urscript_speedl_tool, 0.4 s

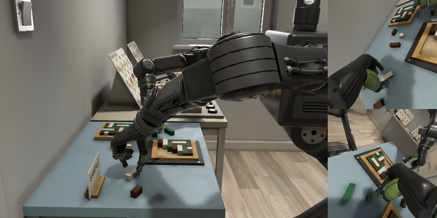R -21 366 1017, 0 100 0, 35 0 -94, 20, tips 15 22 124, 15 71 125, 6 43 74, -10 41 66, -22 39 59. L -84 381 752, 1 100 0, 84 -1 -54, 20, tips 15 -23 124, 15 -71 125, 6 -44 74, -10 -40 66, -21 -39 60. Base. Camera 419, 0 28 96, 100 -1 0

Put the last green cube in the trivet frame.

speedl(in_tool([0.018, -0.094, 0.026, 0.00, 0.00, -0.63]), a=5) # right
rq_move(199) # right
set_thumb([0.000, 0.002, 0.000]) # right
set_index([0.003, 0.001, 0.000]) # right
set_middle([0.000, 0.000, 0.000]) # right
set_ring([0.000, 0.000, 0.000]) # right
set_little([0.000, 0.000, 0.000]) # right
speedl(in_tool([0.001, -0.001, 0.000, 0.00, 0.00, 0.00]), a=5) # left
rq_move(202) # left
set_thumb([0.000, 0.000, 0.000]) # left
set_index([0.000, 0.000, 0.000]) # left
set_middle([0.000, 0.000, 0.000]) # left
set_ring([0.000, 0.000, 0.000]) # left
set_little([0.000, 0.000, 0.000]) # left
set_base([0.000, 0.000, 0.000])
